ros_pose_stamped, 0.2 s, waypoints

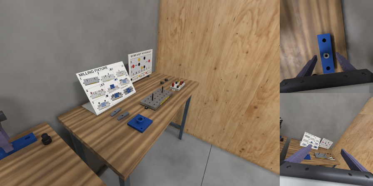R 371 -129 1395, 67 74 -7, 69 -59 42, 128. L 200 767 926, 0 0 -100, 18 98 0, 82. Base. Head 28 28. Camera 151 43 1397, 78 41 -47, 47 -88 0
right_pose: {position: {x: 0.3710, y: -0.1291, z: 1.3954}, orientation: {x: -0.590, y: -0.433, z: -0.668, w: 0.135}}
right_gripper: {position: 0.1280}
left_pose: {position: {x: 0.2002, y: 0.7672, z: 0.9258}, orientation: {x: -0.093, y: -0.996, z: 0.001, w: 0.000}}
left_gripper: {position: 0.0816}
base: {forward: 0.0000, left: 0.0000, turn_left: 0.000}
head: {pan: 0.487, tilt: 0.490}

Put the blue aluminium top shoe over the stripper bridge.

right_pose: {position: {x: 0.3710, y: -0.1287, z: 1.3951}, orientation: {x: -0.590, y: -0.433, z: -0.668, w: 0.135}}
left_pose: {position: {x: 0.2002, y: 0.7672, z: 0.8958}, orientation: {x: -0.093, y: -0.996, z: 0.001, w: 0.000}}
base: {forward: 0.0006, left: 0.0001, turn_left: 0.001}
